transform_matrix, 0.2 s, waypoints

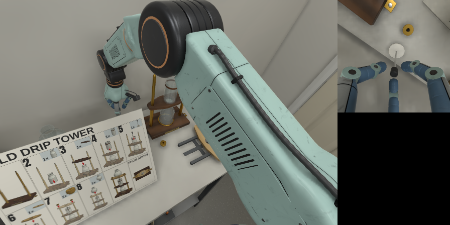R 639 61 113, 9 -2 -100, -13 99 -3, 31, tips 0 -23 146, 21 12 146, -20 11 147. Base. Camera 118 194 657, 54 -43 -72, -51 -85 13
matrix: -0.988 -0.127 0.090 0.639 -0.130 0.991 -0.023 0.061 -0.086 -0.034 -0.996 0.113; gripper: 0.031; thumb: 0.000 -0.023 0.146; index: 0.021 0.012 0.146; middle: -0.020 0.011 0.147
base: 0.000 0.000 0.000

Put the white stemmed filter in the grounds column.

gripper: 0.022; thumb: 0.000 -0.019 0.146; index: 0.017 0.010 0.146; middle: -0.015 0.009 0.147
